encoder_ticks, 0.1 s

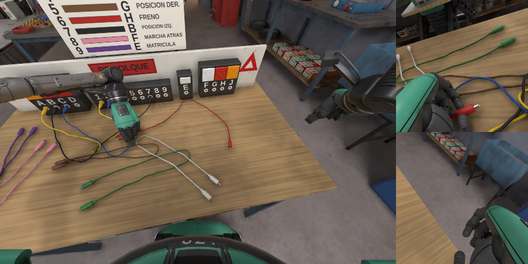R joints 88 93 -81 137 -129 81 -77, 430 -345 141, 20 16 -97, 64 -77 0, 13, tips 17 27 106, 17 67 107, 6 44 74, -9 40 66, -21 39 59. L joints 96 43 -113 71 -56 98 63, 441 278 9, -14 19 -97, 82 58 0, 0, tips 18 -34 106, 19 -56 107, 6 -43 72, -10 -40 65, -21 -39 59. Torso joints 256. Base. Head 0 46. Camera 128 0 452, 61 0 -79, 0 -100 0
3045,3103,1123,3608,584,2967,1171,13,17,27,106,17,67,107,6,44,74,-9,40,66,-21,39,59,3142,2538,765,2856,1414,3159,2762,0,18,-34,106,19,-56,107,6,-43,72,-10,-40,65,-21,-39,59,256,0,0,2048,2048,2569

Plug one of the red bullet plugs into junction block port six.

3045,3103,1123,3607,584,2967,1171,13,17,27,106,18,67,107,6,44,74,-10,40,66,-21,39,59,3165,2543,775,2867,1422,3182,2779,0,20,-55,93,23,-37,94,6,-43,70,-10,-40,62,-20,-40,56,256,0,0,2048,2048,2568
